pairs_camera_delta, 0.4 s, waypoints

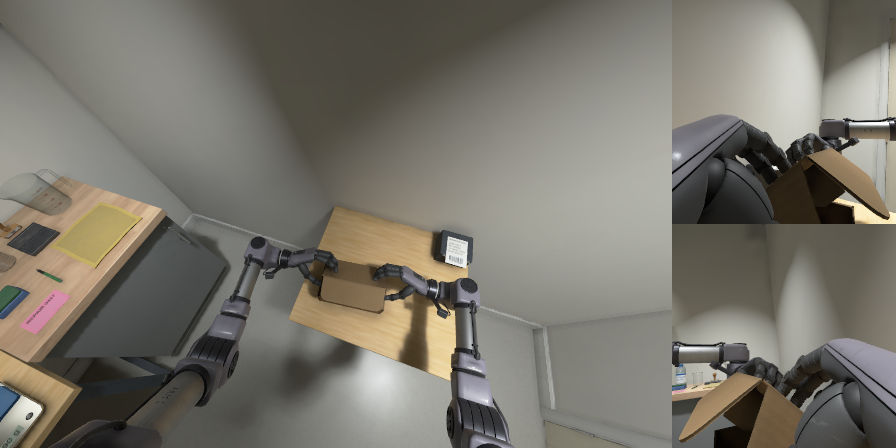R 150 206 732, -87 37 34, -43 -89 -14, 62, tips 15 8 124, 24 85 125, 5 84 125, -14 84 121, -36 84 110. L -30 172 751, 73 66 17, -68 68 25, 64, tips 14 -5 124, 24 -85 125, 5 -84 125, -14 -84 122, -36 -85 110. Base. Head 12 60. Camera 875, 0 -50 -87

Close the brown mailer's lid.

R: position x=+18 y=+4 z=-8 rotation rx=+0.7 ry=+0.2 rz=-0.7 grip=+10 thumb thumb_x=+1 thumb_y=-5 thumb_z=+0 index index_x=+0 index_y=+6 index_z=+1 middle middle_x=+0 middle_y=+6 middle_z=+0 ring ring_x=+0 ring_y=+6 ring_z=+0 little little_x=-1 little_y=+5 little_z=-1 | L: position x=-4 y=+3 z=+2 rotation rx=+6.0 ry=-2.6 rz=+8.1 grip=+4 thumb thumb_x=+1 thumb_y=+0 thumb_z=+0 index index_x=+0 index_y=-4 index_z=+0 middle middle_x=+0 middle_y=-4 middle_z=+0 ring ring_x=+0 ring_y=-4 ring_z=+0 little little_x=+0 little_y=-3 little_z=+0 | base forward=+0 left=+0 turn_left=+0.0
